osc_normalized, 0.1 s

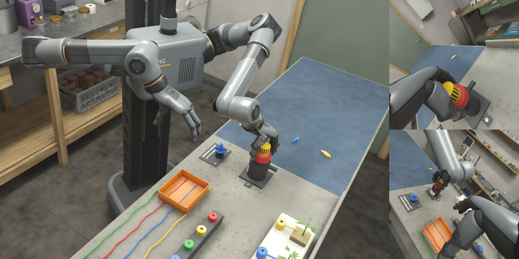R 495 -201 234, 0 0 -100, 71 70 0, 96, tips 17 -13 122, 29 106 123, 6 107 125, -18 107 121. L 586 78 104, -1 0 -100, 6 -100 0, 56, tips 18 -11 124, 27 -84 125, 6 -82 125, -15 -74 121. Base. Camera 1234 -654 887, -65 46 -60, 51 86 10

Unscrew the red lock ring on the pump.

[0.000, 0.000, 0.000, 0.000, 0.000, 0.000, -1.00, 0.000, 0.000, 0.000, 0.000, 0.000, 0.000, 0.000, 0.000, 0.000, 0.000, 0.000, 0.000, 0.003, 0.003, 0.000, 0.000, 0.001, -0.333, -0.27, 0.000, 0.011, 0.000, 0.000, -0.013, -0.001, 0.000, -0.016, 0.000, -0.004, -0.024, 0.000, 0.000, 0.000, 0.000]
